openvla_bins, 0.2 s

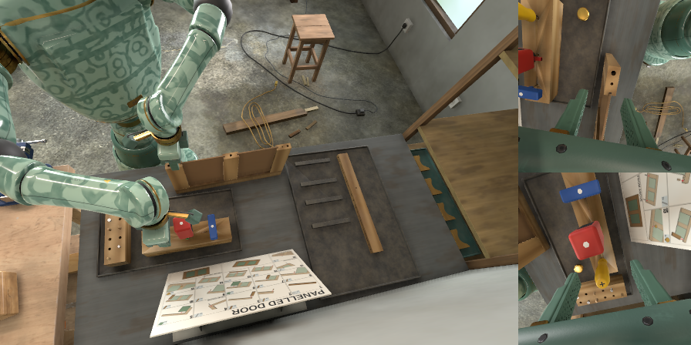R -233 139 672, -12 42 90, 17 90 -39, 66. L -236 -40 758, -14 42 90, -16 -90 40, 44. Base. Camera 961, 11 -42 -90

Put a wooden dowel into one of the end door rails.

128 128 128 128 128 128 152 128 128 128 128 128 128 103 142 150 117
